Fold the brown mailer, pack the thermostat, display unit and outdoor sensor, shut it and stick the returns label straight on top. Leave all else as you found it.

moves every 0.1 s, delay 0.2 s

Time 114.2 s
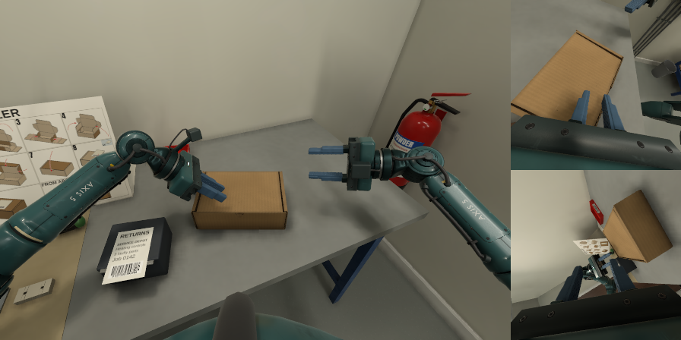C541 R533580350406521526513594469054e611588268 L480597340570571511529486405028e397580277 E496541

R503492536503497492500 L463494490473478486500
R503492536503497492500 L464494490474478486500
R502492536503497492500 L464495490474478486500
R502492536503497491500 L463495490474477486500
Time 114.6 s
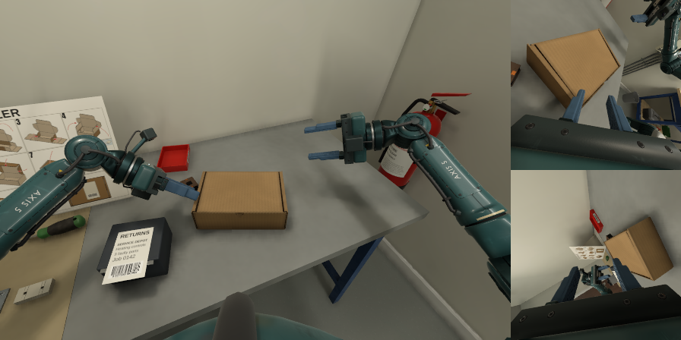C541 R534576366408532522526593473060e604582284 L464593335580559510549446432040e387579265 E496541

R502492535502498492500 L463495490474477486500
R502493527502498493500 L464494490474478486500
R502496519501499495500 L464494490474478486500
R501498510 L464494490474478486500e484479466
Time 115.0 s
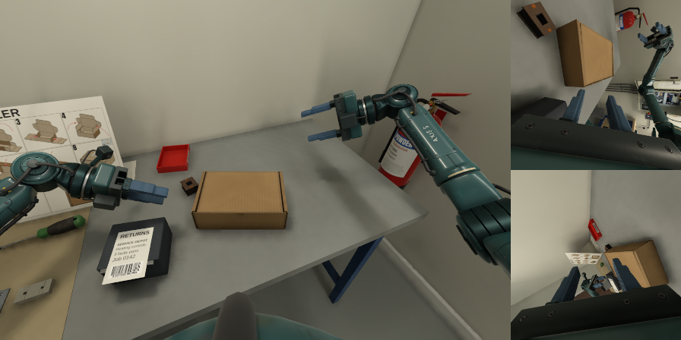C541 R535573381411542519538590478060e595571298 L448591331587547518550417475040e378575250 E496541

L465495490475479487500e486476468
L472496492480483489500
L480497495486488492500
L490499497492494496500
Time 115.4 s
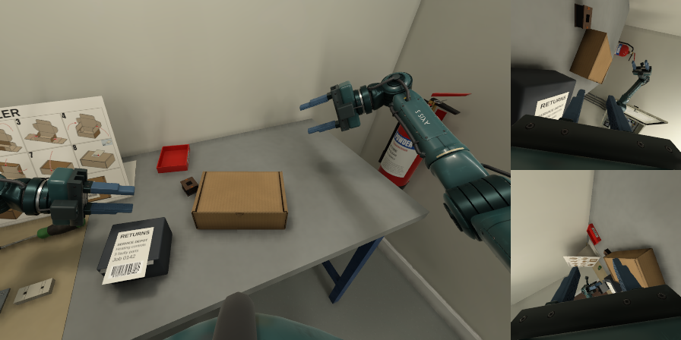C541 R536571386413546519542588480060e591566303 L433588327588538530532408523040e372566236 E496541

L497500499
hold
hold
hold
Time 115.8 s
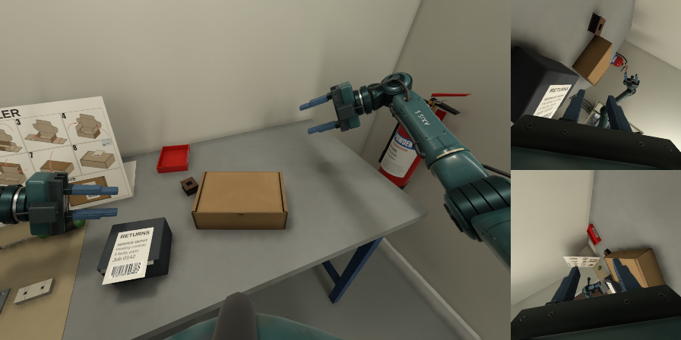C541 R536572386413545519542589480060e591566303 L428587325587535535521410539040e369561232 E496541

B500497504
B501493511
B501488520
B502483527
B502478534
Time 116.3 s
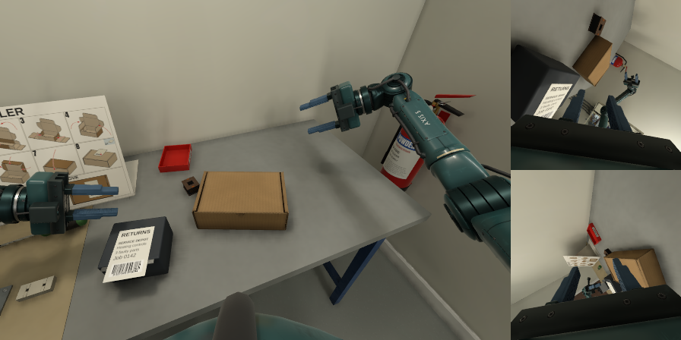C541 R536571386413545519542589480060e591566302 L428587325587536535521410538040e369561233 E496541

B503474541
B503471547
B504468552
B504466556
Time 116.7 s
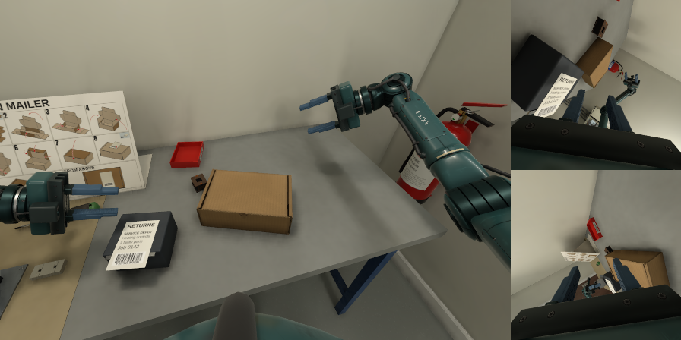C541 R536572386413545519542589480060e591566301 L428587325587536535521410538040e368561234 E496541

B504464559
B504463561
B505462562
B505462562
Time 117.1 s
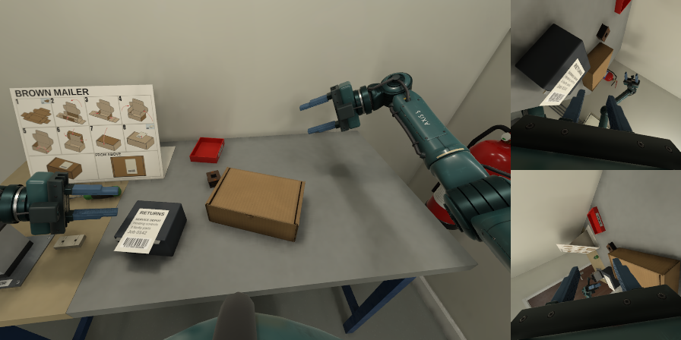C541 R536572386413545519542589480060e591566301 L428587325587536535521410538040e368561235 E496541

B505463560
B504465557
B504467554
B503469550
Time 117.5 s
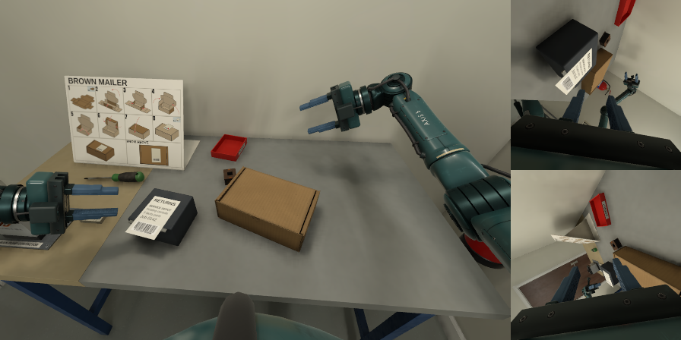C541 R535572386413545519542589480060e591566301 L428587325587536535521410538040e368561234 E496541

B503472544
B502477538
B502481531
B501486524
